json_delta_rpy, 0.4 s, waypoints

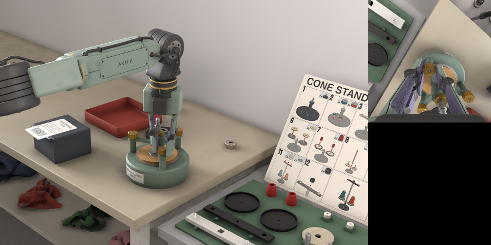R 490 -373 914, 0 0 -100, -56 83 0, 23. Base. Camera -433 -1293 1571, 67 62 -42, 69 -73 2

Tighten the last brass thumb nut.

{"arm": {"position": {"x": -0.9, "y": -0.6, "z": 0.0}, "rotation": {"roll": 0.0, "pitch": 0.0, "yaw": -14.2}, "grip": 0.13}, "base": {"forward": -0.1, "left": 0.0, "turn_left": 0.0}}
